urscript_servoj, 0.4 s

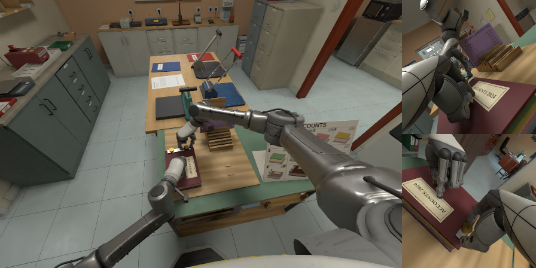R joints 60 29 -67 74 99 -60 -62, 639 -25 942, 0 0 -100, -26 97 0, 19, tips 14 26 134, 16 75 135, 7 47 80, -11 44 71. L joints 8 23 -57 100 -48 -36 74, 534 -3 930, 52 -24 -82, -75 33 -57, 0, tips 22 -48 87, 18 -52 135, 7 -47 80, -11 -43 71. Torso joints 906. Base. Head -10 48. Camera 133 -13 1603, 66 -12 -75, -17 -98 0
servoj([1.0419, 0.5033, -1.1741, 1.2917, 1.7314, -1.0460, -1.0770]) # right
rq_move(208) # right
set_thumb([0.014, 0.026, 0.134]) # right
set_index([0.016, 0.075, 0.135]) # right
set_middle([0.007, 0.047, 0.080]) # right
set_ring([-0.011, 0.044, 0.071]) # right
servoj([0.1477, 0.3967, -0.9982, 1.7391, -0.8292, -0.6307, 1.2913]) # left
rq_move(255) # left
set_thumb([0.022, -0.048, 0.087]) # left
set_index([0.018, -0.052, 0.135]) # left
set_middle([0.007, -0.047, 0.080]) # left
set_ring([-0.011, -0.043, 0.071]) # left
set_torso([0.906])
set_base([0.000, 0.000, 0.0000])
set_head([-0.1740, 0.8371])

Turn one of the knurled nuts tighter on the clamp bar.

servoj([1.0421, 0.5023, -1.1747, 1.2898, 1.7302, -1.0457, -1.0767]) # right
rq_move(255) # right
set_thumb([0.016, 0.036, 0.133]) # right
set_index([0.017, 0.065, 0.134]) # right
set_middle([0.006, 0.047, 0.080]) # right
set_thumb([0.023, -0.047, 0.087]) # left
set_head([-0.1764, 0.8366])
